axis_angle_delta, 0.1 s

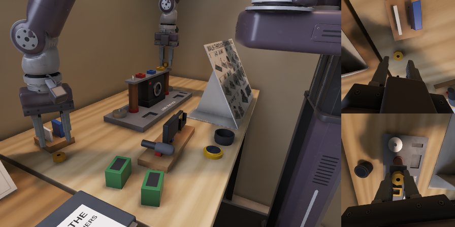R 441 -133 162, 0 0 -100, -98 -17 0, 27. L 490 414 65, 0 0 -100, -59 -81 0, 42. Base. Camera 86 725 331, 32 -86 -40, -93 -37 5

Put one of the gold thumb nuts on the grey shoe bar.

right position: 0.0 0.0 -0.5; gripper: 0.0
left position: 0.0 0.0 0.0
base: 0.0 0.0 0.0
